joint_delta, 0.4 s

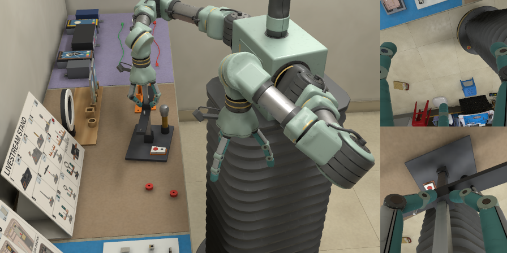R joints 92 62 -94 131 -123 105 23, 364 -270 986, -2 2 -100, -97 -23 1, 26, tips 0 -20 145, 15 10 145, -22 13 145. L joints 120 72 -81 127 -120 149 -89, 303 349 1189, 0 0 -100, 0 -100 0, 142, tips 0 82 147, 71 -41 147, -71 -41 147. Torso joints 405. Base. Camera 715 1197 1959, -27 -76 -59, -94 34 -1

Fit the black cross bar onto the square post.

R498500499500498498501508t500495500i504503500m496502501
